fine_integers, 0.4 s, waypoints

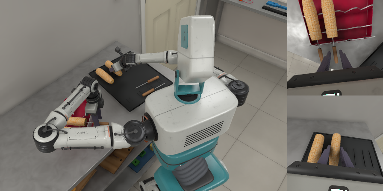R 721 91 43, 68 20 -71, 27 -96 -1, 39. L 345 316 76, 0 0 -100, 85 -52 0, 36. Base. Camera -488 435 1134, 62 -28 -73, -42 -91 -2
72124,9096,4252,-27816,-3757,-11419,3914,34533,31637,7603,-27391,-15355,46,3621,0,0,0

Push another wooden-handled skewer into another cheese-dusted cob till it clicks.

71700,8190,11252,-27816,-3784,-11419,3479,35073,28073,10603,-29017,-12025,44,2621,-2,6,2
